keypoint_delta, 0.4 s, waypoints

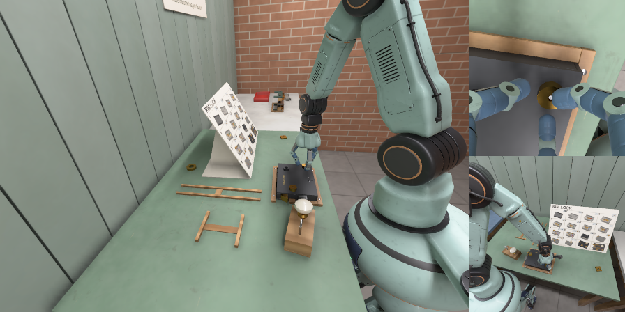R 264 469 737, 0 100 1, 84 0 -54, 29, tips 0 -26 147, 12 7 140, -24 14 147. Base. Camera 524, -3 49 87, 100 6 0

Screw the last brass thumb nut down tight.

R502506503459500470539500526t500500500i545521510m501499500 B500501500
